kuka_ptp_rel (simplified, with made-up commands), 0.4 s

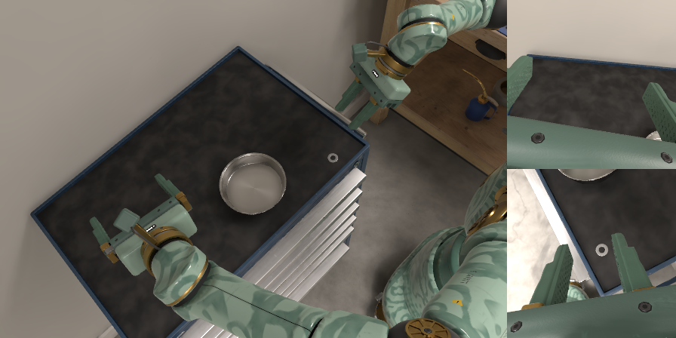R joints 78 1 -64 100 -146 96 -12, 417 165 165, 19 60 -78, 95 -30 0, 40. L joints 12 128 -33 93 31 23 -106, 507 596 302, 93 -4 -37, -8 -99 -9, 110. Torso joints 364. Camera 114 586 946, 40 -23 -89, -68 -72 -12

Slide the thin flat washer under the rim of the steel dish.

R: PTP_REL {A1 0.14, A2 0.00, A3 0.06, A4 0.07, A5 0.03, A6 0.11, A7 0.03}
L: PTP_REL {A1 -13.43, A2 1.19, A3 -0.26, A4 -9.69, A5 -21.23, A6 24.29, A7 -3.48}
SET_torso({t1 -0.9})
